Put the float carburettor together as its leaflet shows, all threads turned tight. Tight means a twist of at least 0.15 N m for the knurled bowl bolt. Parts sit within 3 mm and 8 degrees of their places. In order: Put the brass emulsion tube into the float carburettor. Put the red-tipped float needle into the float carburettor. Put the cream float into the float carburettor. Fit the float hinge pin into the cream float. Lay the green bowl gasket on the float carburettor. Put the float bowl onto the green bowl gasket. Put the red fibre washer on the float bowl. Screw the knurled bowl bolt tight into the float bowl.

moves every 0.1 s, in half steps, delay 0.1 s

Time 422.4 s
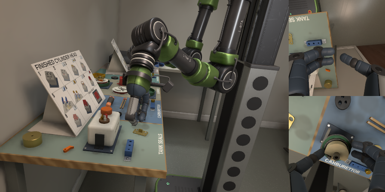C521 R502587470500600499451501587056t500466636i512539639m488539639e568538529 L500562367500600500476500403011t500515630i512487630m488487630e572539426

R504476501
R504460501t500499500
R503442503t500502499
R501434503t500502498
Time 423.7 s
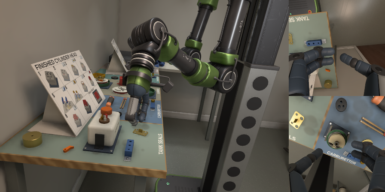C521 R502573470500600500451500587061t500461638i512538639m488539639e567537528 L500562367500600501476500403011t500515630i512487630m488487630e572539426

Lt500526516i500474516m500474516
Lt500547517i500458517m500459517
Lt500548509i500452509m500452509
hold
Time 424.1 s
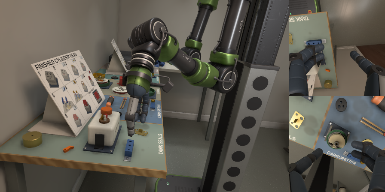C521 R502573470500600500451500587061t500461638i512538639m488539639e567537528 L500562367500600501476500403076t500549648i512456648m488456648e572539426

Lt500518497i500479498m500479498
Li500490498m500490498
hold
R501498503t500502498i500499499m500498499 L501498503500498500500t500501500i500499500m500499500
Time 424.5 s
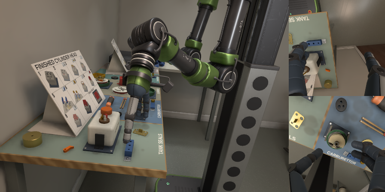C521 R502573470500600500451500587061t500461638i512538639m488539639e567537528 L500562367500600501476500403126t500574646i512427647m488428647e572539426

R498492510500502500500t500504499i500497499m500496499 L492494503500490500500t500495502i500503501m500503501
R494486521500506500500t500503496i500497496m500497496 L482488508500476500500t500497500i500503500m500503500
R485482539500512500500t500504499i500496499m500497499 L465484514499452502500t500493503i500505502m500505502
R477482555500516500500t500512496i500491498m500491498 L452482520499430504500t500500499i500501499m500501499
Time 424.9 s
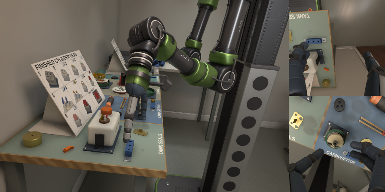C521 R502572472500600500453500588054t500464636i512535637m488535637e566537528 L498562367500600501482501402124t500571647i512430648m488430648e571539425

R472484568500522500500t500503494i500497494m500497494 L441486525496414511500t500496501i500503501m500502501
R469488576500526500500 L439490526495404519500t500487502i500510502m500509502
R467492580500528500500t500498497i500501496m500500496 L441492527492404533500t500499499i500500499m500500499
R467494582500528500500t500504499i500498498m500498498 L443494525491406546500t500494501i500505501m500505501
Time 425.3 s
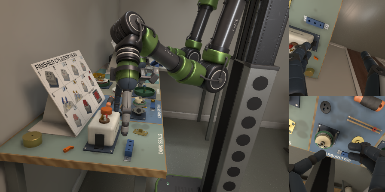C521 R497570481500600500463500593045t500469630i512531631m488531632e567537531 L489560370494600498526500403110t500563648i512436649m488435649e562538421

R467496582500528500500i500495500m500497500 L448496523491410557500t500505497i500497498m500497498
R467496580502528501500t500503499i500497499m500497499 L451498522495414564500t500498500i500501500m500501500
R467496580502528501500t500510495i500492497m500491497 L451498522501418569500t500486502i500510502m500510502
R467496580502528501500t500505500i500495500m500495500 L451498522509420572500t500500499i500501499m500501499
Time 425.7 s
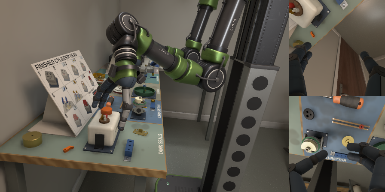C521 R492570493500600500477501597038t500473629i512527630m488528631e568538533 L480559374469594485567510426110t500563647i512436648m488435648e560538422

R467496582500528500500i500496501m500496501 L447498522519422569500
R467496582500528500500t500501502i500497501m500496501 L445498522529422569500t500506497i500497497m500497497
R466496579500528500500t500501500i500499500m500499500 L442498523540422562500i500501499m500501499
R468496573502526501500t500507497i500495498m500495498 L442498523551424558500t500493501i500505501m500505501
